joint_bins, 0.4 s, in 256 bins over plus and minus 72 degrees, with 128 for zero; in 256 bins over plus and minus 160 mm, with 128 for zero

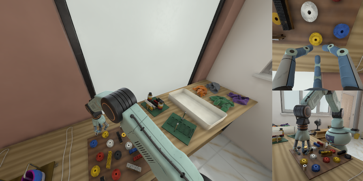R joints -23 50 76 -3 50 -37, 550 237 98, -1 -1 -100, 48 88 -2, 30, tips 0 -23 147, 20 11 147, -20 11 146. Torso joints 311. Base. Camera 48 172 780, 73 -36 -58, -44 -90 0

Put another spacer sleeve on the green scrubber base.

122 140 109 128 135 135 55 128 128 128 128 128 128 128 128 128 128 128 128 128
